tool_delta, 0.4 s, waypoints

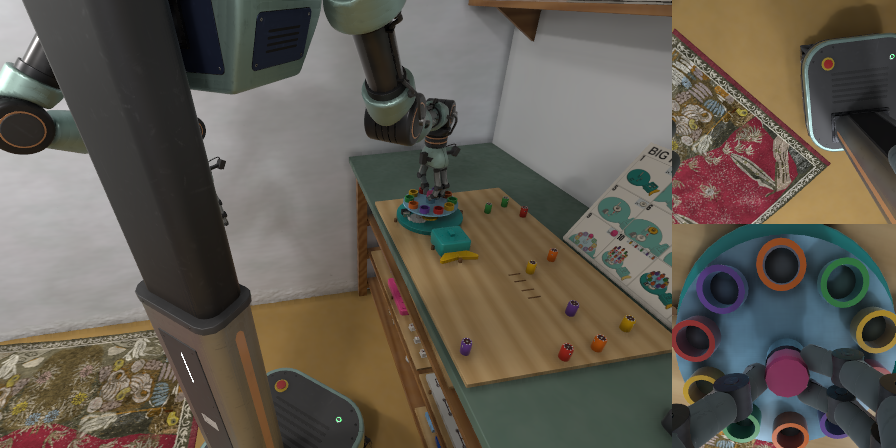R 255 511 948, 0 100 0, 44 0 -90, 16, tips 0 -17 145, 12 18 147, -12 15 146. L -374 498 864, 0 100 0, 75 0 -66, 126, tips 0 75 145, 12 -74 147, -12 -74 147. Base. Camera 608, -2 54 84, 100 4 0

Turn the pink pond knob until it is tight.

R503502500500500582485t500511496i500489497m500495498 L500500500500500500500 B500500500
